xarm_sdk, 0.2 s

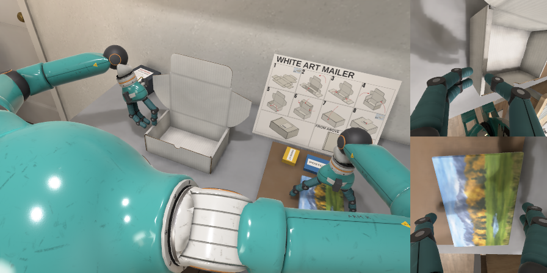R 435 -452 836, -1 0 -100, 9 -100 0, 126, tips 0 -84 140, 12 83 142, -12 82 141. L 475 146 891, -2 -42 -91, -1 -91 42, 20, tips 0 19 146, 12 -18 146, -12 -18 146. Base. Camera -157 -288 1503, 70 25 -67, 38 -92 5
right.set_servo_cartesian([434.5, -451.9, 835.7, 179.9, 0.4, 4.9])
right.set_gripper_position(850)
right.move_thumb(0.0, -84.0, 140.0)
right.move_index(11.5, 82.9, 142.1)
right.move_middle(-11.5, 82.2, 141.4)
left.set_servo_cartesian([475.3, 145.8, 891.3, 155.1, 0.5, -1.0])
left.set_gripper_position(136)
left.move_thumb(0.0, 19.2, 145.8)
left.move_index(11.5, -18.1, 146.2)
left.move_middle(-11.5, -18.1, 146.5)
base.move(0.0, 0.0, 0.0)

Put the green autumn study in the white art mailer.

right.set_servo_cartesian([434.5, -451.9, 825.8, 179.9, 0.3, 4.9])
right.move_index(11.5, 82.1, 141.5)
right.move_middle(-11.5, 82.7, 141.5)
left.set_servo_cartesian([475.5, 145.9, 881.6, 155.3, 0.4, -1.2])
left.set_gripper_position(137)
left.move_thumb(0.0, 19.0, 145.0)
left.move_index(11.5, -18.4, 146.3)
left.move_middle(-11.5, -18.4, 146.6)
base.move(-0.1, 0.2, 0.0)
